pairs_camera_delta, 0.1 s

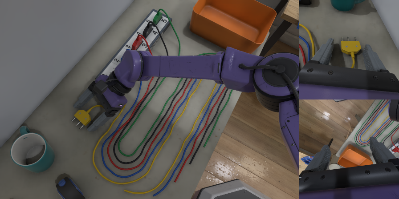R 385 -133 491, -11 43 89, -96 18 -20, 94. L -179 46 719, -70 64 31, -56 -77 31, 72. Camera 701, 10 -43 -89

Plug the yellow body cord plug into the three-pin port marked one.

R: position x=-1 y=+0 z=+0 | L: position x=-4 y=+1 z=+1 rotation rx=+0.4 ry=-1.7 rz=-3.6 grip=+1
